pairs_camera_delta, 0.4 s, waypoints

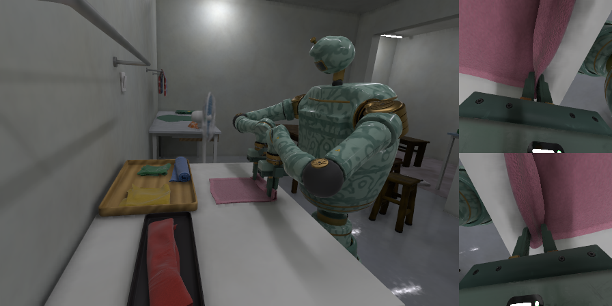R 124 104 1046, -10 97 24, -97 -4 -25, 23. L 155 147 896, -7 96 27, 97 0 24, 7. Base. Camera 386, 6 -96 -26

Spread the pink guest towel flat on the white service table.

R: position x=+5 y=+0 z=+1 rotation rx=+0.4 ry=+0.2 rz=-0.6 grip=-1 | L: rotation rx=-0.1 ry=+0.0 rz=+0.0 grip=+1 | base forward=+0 left=+0 turn_left=+0.0
